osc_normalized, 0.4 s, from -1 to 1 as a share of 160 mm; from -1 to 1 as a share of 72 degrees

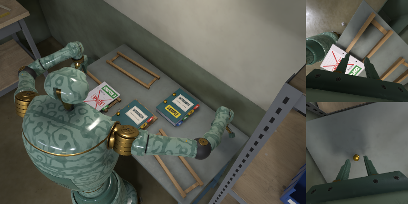R 428 -599 43, -1 0 -100, -92 40 1, 40. L 484 269 141, 0 0 -100, 100 0 0, 44. Base. Camera -377 -526 1353, 55 21 -81, 37 -93 1

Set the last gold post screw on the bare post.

[0.026, 0.016, -0.090, 0.000, 0.000, 0.000, 0.27, 0.000, 0.000, 0.000, 0.000, 0.000, 0.000, 0.19, 0.000, 0.000, 0.000]
